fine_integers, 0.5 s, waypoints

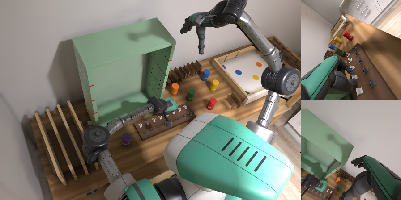R 467 -170 557, 0 0 -100, 100 0 0, 96, tips 15 -12 123, 21 106 124, 4 106 125, -13 107 122, -28 104 102. L 478 -168 46, 20 -5 -98, -5 100 -6, 2, tips 15 -34 124, 16 -58 126, 6 -44 68, -10 -41 61, -21 -40 55. Base. Camera -32 327 1126, 47 -34 -81, -46 -88 10
46719,-16952,55742,-22214,-22196,6,9600,1492,-1203,12306,2112,10564,12425,394,10632,12533,-1256,10667,12163,-2816,10435,10224,47830,-16792,4582,-755,29416,-790,185,1538,-3406,12431,1609,-5786,12594,637,-4397,6833,-969,-4110,6125,-2117,-4027,5543,0,0,0

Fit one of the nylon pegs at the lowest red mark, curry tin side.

46715,-16932,55747,-22225,-22192,9,9600,1492,-1200,12307,2112,10562,12425,393,10631,12533,-1256,10666,12164,-2816,10434,10224,47385,-16332,10395,483,28448,-212,0,1593,-3836,12326,1673,-5265,12465,630,-4382,6873,-979,-4126,6133,-2044,-4000,5570,6,0,1
